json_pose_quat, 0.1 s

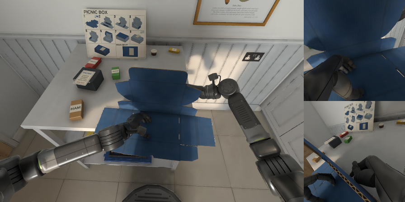R 484 -85 961, -38 73 -56, 91 39 -12, 0, tips 37 79 97, 21 56 126, 4 56 126, -13 55 121, -28 57 109. L 386 35 883, 10 -50 -86, -99 1 -12, 60, tips 15 -9 124, 21 -84 125, 4 -84 126, -12 -84 122, -27 -87 109. Base. Head 3 51. Camera 66 3 1475, 63 3 -78, 5 -100 0
{"right": {"position": [0.484, -0.085, 0.961], "rotation": [0.417, -0.511, -0.721, -0.213], "gripper": 0.000, "thumb": [0.037, 0.079, 0.097], "index": [0.021, 0.056, 0.126], "middle": [0.004, 0.056, 0.126], "ring": [-0.013, 0.055, 0.121], "little": [-0.028, 0.057, 0.109]}, "left": {"position": [0.386, 0.035, 0.883], "rotation": [0.140, 0.669, -0.696, 0.222], "gripper": 0.060, "thumb": [0.015, -0.009, 0.124], "index": [0.021, -0.084, 0.125], "middle": [0.004, -0.084, 0.126], "ring": [-0.012, -0.084, 0.122], "little": [-0.027, -0.087, 0.109]}, "base": [0.000, 0.000, 0.000], "head": [0.048, 0.890]}

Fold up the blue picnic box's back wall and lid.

{"right": {"position": [0.467, -0.084, 0.954], "rotation": [0.356, -0.479, -0.777, -0.200], "thumb": [0.034, 0.078, 0.098], "index": [0.021, 0.053, 0.125], "middle": [0.004, 0.055, 0.126], "ring": [-0.013, 0.055, 0.122]}, "left": {"position": [0.385, 0.037, 0.874], "rotation": [0.151, 0.673, -0.692, 0.212], "thumb": [0.015, -0.010, 0.124], "index": [0.021, -0.083, 0.125], "ring": [-0.016, -0.085, 0.122], "little": [-0.028, -0.087, 0.109]}}
